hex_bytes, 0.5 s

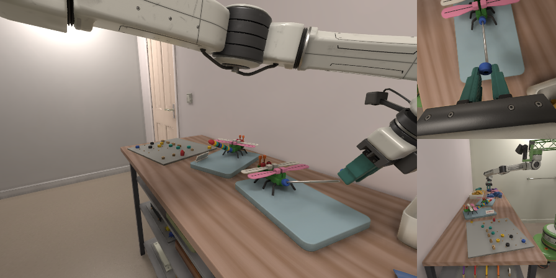R 298 168 368, -22 81 55, 93 0 38, 22. Base. Camera 325, 0 23 97, 100 1 0

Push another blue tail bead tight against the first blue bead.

7E78117F57EC817802D96800800800
